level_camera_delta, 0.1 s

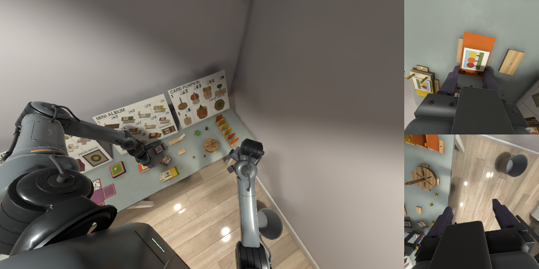R 183 698 180, 0 100 0, 79 0 -62, 94. L -345 906 240, 7 99 -10, -47 12 88, 55. Base. Camera 924, 0 90 44, 100 0 0

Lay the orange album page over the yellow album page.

R500500500 L500489501500500500489 B500500500
